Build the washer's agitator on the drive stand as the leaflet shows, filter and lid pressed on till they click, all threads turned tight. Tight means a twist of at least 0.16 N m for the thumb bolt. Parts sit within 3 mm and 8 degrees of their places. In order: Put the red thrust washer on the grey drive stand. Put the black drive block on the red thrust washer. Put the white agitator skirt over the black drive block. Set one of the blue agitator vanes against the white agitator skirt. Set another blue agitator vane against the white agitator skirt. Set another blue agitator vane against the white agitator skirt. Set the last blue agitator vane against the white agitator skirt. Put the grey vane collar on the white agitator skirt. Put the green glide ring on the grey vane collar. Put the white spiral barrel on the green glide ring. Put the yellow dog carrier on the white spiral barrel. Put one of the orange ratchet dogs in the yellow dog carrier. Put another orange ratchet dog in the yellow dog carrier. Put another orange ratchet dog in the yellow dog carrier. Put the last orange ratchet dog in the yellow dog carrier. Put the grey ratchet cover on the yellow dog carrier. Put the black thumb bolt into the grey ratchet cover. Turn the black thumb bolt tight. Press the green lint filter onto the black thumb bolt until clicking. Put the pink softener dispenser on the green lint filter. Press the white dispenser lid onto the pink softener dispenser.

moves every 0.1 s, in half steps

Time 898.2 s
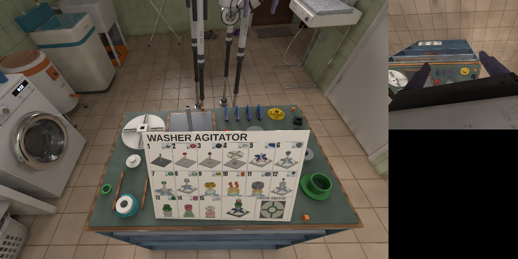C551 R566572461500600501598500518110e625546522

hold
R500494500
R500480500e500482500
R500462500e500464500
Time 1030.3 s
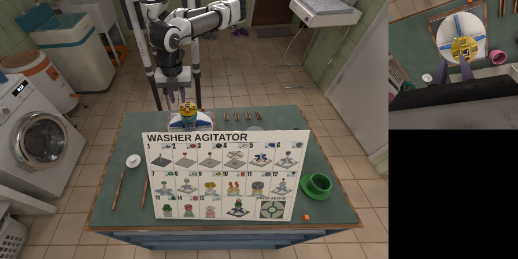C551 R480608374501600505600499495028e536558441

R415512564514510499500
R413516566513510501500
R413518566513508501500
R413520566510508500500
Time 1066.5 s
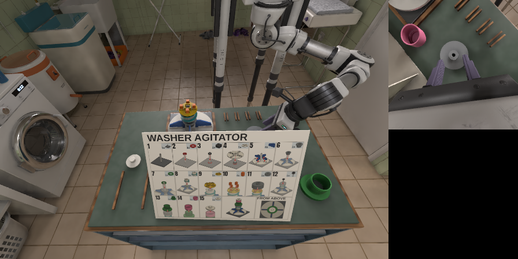C551 R558634359457586526551500586042e649601403

R485526508
R482534511
R482536509
R485530508500500498500
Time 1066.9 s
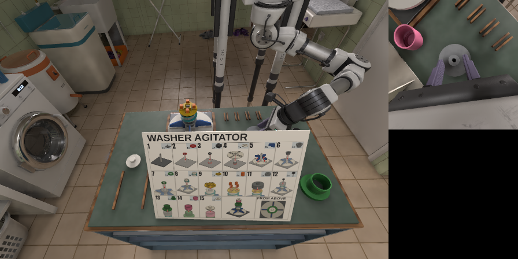C551 R555641360457586526551500586042e648604403

R489520507
R495512503
hold
R500502500
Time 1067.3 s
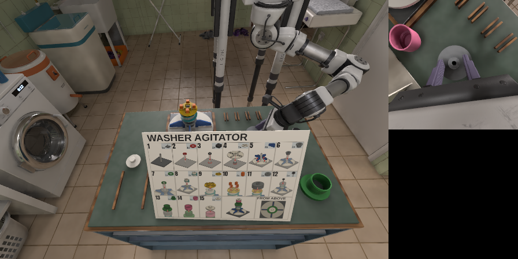C551 R554643361457587526551500586042e648605403

R500500500500500500460
R500500500500500500460
R500500500500500500460
R500500500500500500468
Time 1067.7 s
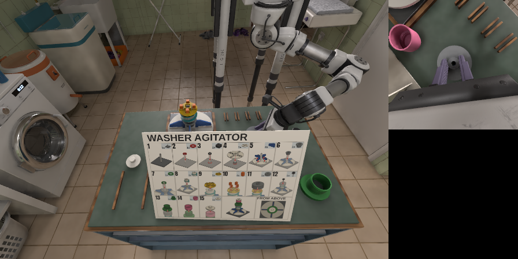C551 R554643361457587526551500586026e648605403

hold
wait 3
R500492500
R498482500
R488464503
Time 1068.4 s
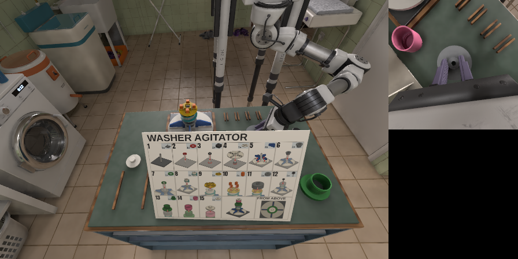C551 R554641361457587526551500586025e648604403

R475448506500498500500
R457432509500494500500
R441424512500492502500e480470451
R430420515500492502500e471466441
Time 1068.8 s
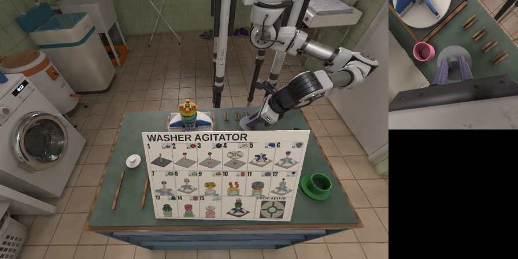C551 R546629363457587524548500587025e646598395

R426422516500492502500
R422424517500492500500
R420428518500492500500
R416432517500492502500
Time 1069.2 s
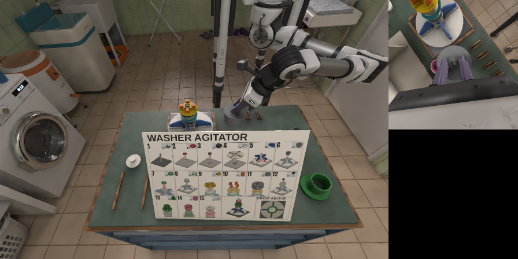C551 R528612366456587521543500590025e638588382

R414436517500490502500
R410440520500490502500
R408446520500490502500
R402458520500490502500
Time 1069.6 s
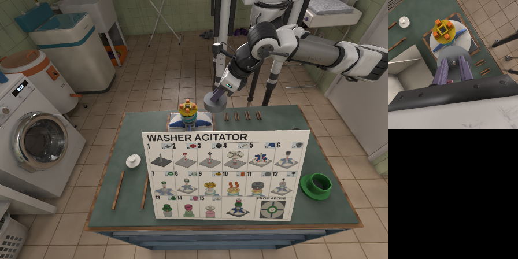C551 R510600370454587519536499593025e625576369

R400472520500490500500
R402490520500490500500
R410506520500490500500
R433516512500490502500
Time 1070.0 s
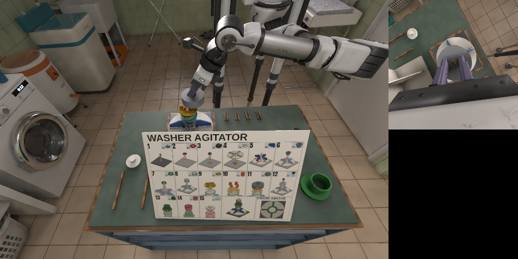C551 R491599374454587515530499595025e608567360

R457516509
R480510503
R494504501498498500500
R500502500
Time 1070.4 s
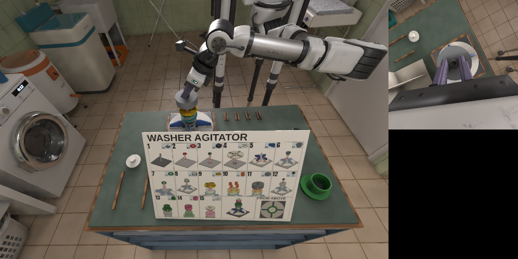C551 R487601375453587514528499596025e603565358

hold
hold
R501502498
R501506498
R500514500
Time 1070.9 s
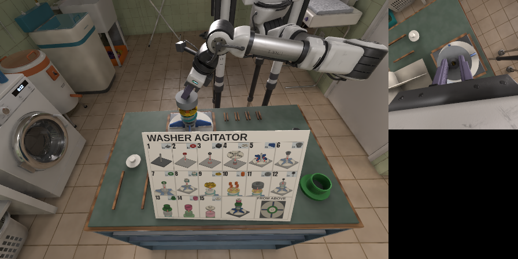C551 R487601375452587514527500596025e603566358

R500520500
R500524500
R502528500
R500528500
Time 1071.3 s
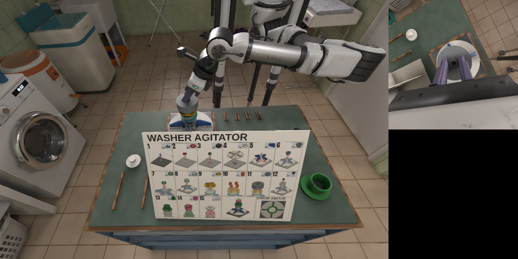C551 R487605375452587514527500596025e604568357

R500524500
R500516500
R500510500
hold
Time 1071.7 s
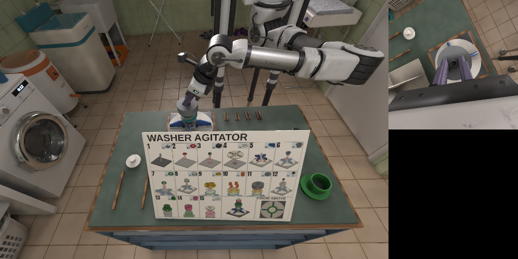C551 R487610375452587514527500596025e604569357

hold
hold
R502500500501500498512
hold
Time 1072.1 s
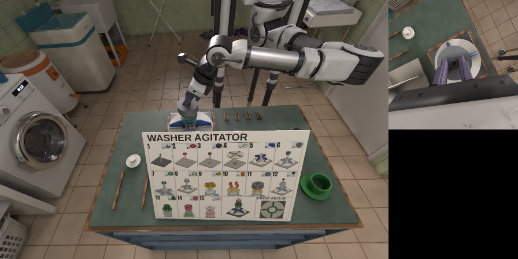C551 R487610375453587514527499596025e604569357

R500500500500500500500
hold
hold
hold
R502494500
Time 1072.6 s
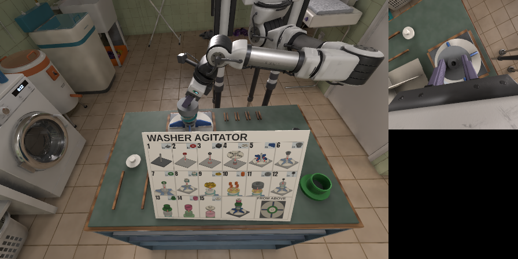C551 R487610375453587514527499596037e604569357

R508486498
R518476489500498498500
R532466480500492498500
R551468463499482494509
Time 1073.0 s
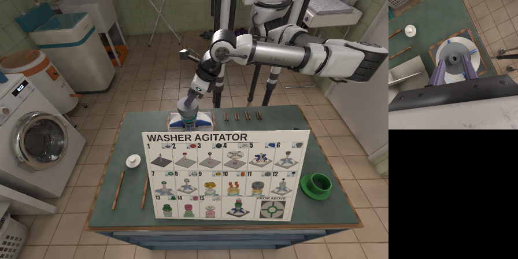C551 R490605373453587513525499597037e607567359

R568482442498470490500
R582498431499462486500
R592508430500456484500
R599514435500452484500
